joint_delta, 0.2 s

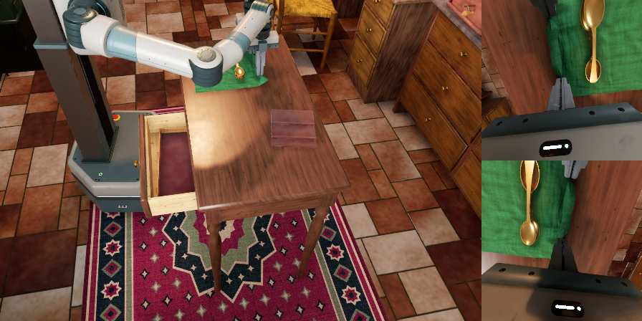R joints 83 24 -81 87 82 -95 -37, 675 -104 160, 3 1 -100, 99 15 3, 2. L joints 92 19 -95 89 90 -86 -12, 649 46 158, 3 0 -100, -99 -15 -3, 2. Torso joints 566. Base. Camera 547 -1385 1122, 3 64 -76, 100 -2 2

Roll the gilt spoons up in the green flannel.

R515544511628492493580498 L530517506612479490595498 B500500500
